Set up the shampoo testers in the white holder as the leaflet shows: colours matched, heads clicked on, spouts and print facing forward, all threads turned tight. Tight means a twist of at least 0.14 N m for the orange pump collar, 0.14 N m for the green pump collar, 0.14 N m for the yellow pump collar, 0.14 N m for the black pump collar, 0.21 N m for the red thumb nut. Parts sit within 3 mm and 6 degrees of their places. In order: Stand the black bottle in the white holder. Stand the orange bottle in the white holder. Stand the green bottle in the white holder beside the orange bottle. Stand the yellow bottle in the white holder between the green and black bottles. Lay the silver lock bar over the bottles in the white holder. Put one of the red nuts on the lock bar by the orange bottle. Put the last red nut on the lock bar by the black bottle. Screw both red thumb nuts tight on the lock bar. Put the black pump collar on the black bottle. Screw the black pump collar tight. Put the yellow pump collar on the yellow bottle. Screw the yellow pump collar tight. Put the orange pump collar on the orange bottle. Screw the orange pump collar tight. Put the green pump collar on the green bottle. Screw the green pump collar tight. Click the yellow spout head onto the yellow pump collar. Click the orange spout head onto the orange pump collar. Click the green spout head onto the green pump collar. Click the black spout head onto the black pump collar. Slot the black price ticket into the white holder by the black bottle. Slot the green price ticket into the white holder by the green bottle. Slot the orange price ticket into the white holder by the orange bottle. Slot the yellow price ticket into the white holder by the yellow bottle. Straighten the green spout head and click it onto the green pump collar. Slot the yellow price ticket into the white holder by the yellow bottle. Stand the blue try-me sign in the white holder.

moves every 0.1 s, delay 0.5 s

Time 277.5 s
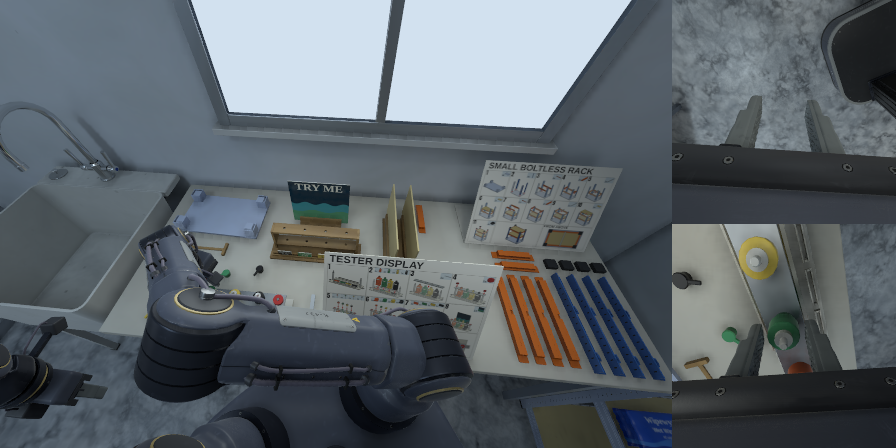C552 R414667322500600500490500400039e463571272 L374656264500600500600500491042e407538224 E475552

R501499500500441500500e506493517
R501499499500439500500
R501499499500441500500
R502499499500441500500
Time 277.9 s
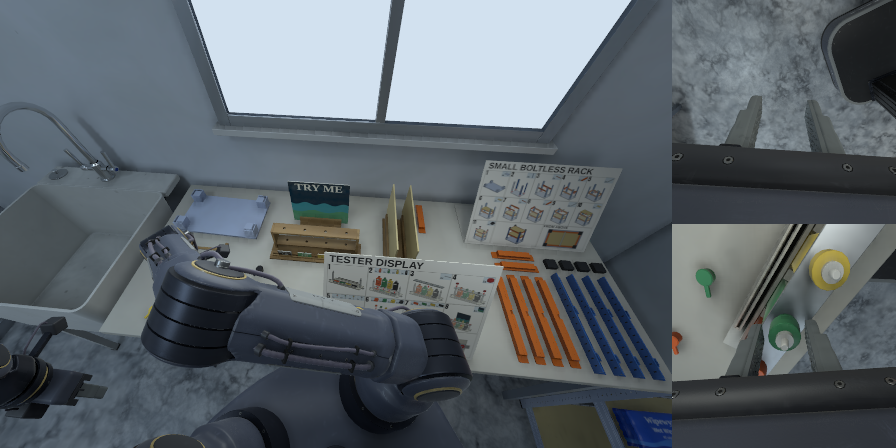C552 R414667322500600500571500429039e465567279 L374656264500600500600500491042e407538224 E475552

R501499500500441500500
R501499500500439500500e507498519
R501499499500441500500
R502499499500440500500
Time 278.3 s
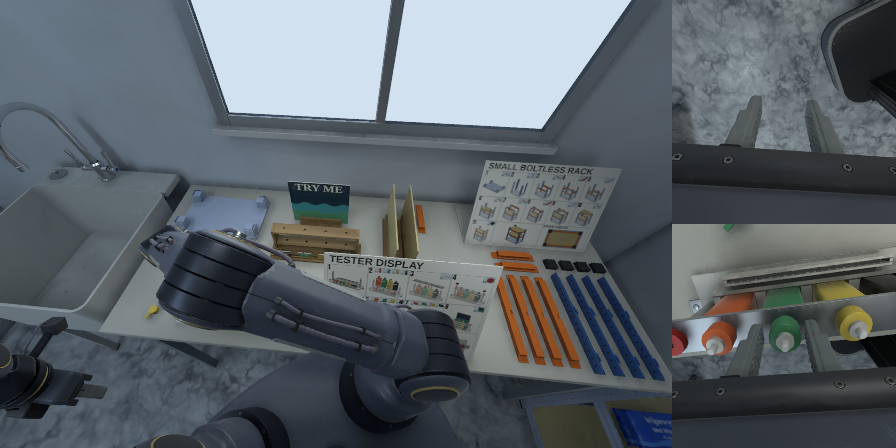C552 R414667322500600500600500509039e469564287 L374656264500600500600500491042e407538224 E475552

R502499500500440500500
R501499500500440500500
R501500499500440500500
R501499499500441500500e505503516
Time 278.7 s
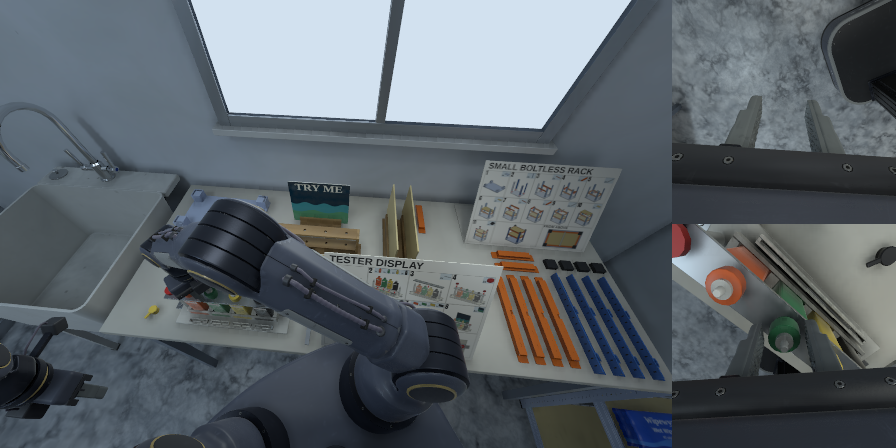C552 R414667322500600500558500582039e472562295 L374656264500600500600500491042e407538224 E475552

R502499499500440500500
R501499500500441500500
R501500500500440500500
R501499500500440500500
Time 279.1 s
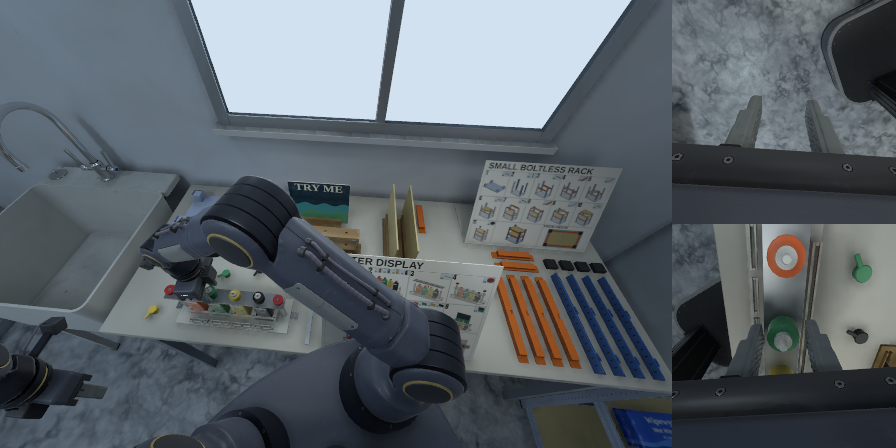C552 R414667322500600500475500597039e475562304 L374656264500600500600500491042e407538224 E475552

R502499499500440500500
R501499499500440501500
R501500499500439501500
R502500500500439500500
